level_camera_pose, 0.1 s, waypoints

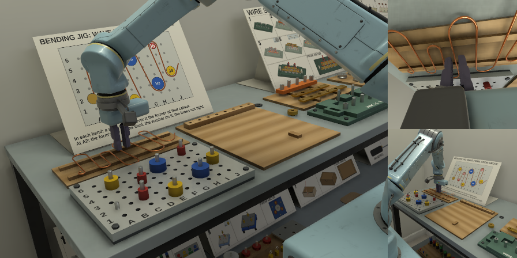R -187 330 774, 1 100 0, 73 0 68, 11. Camera 368, -2 37 93, 100 6 0
R453582444501600500573500568011

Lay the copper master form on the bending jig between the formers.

R454585444501600500573500568011
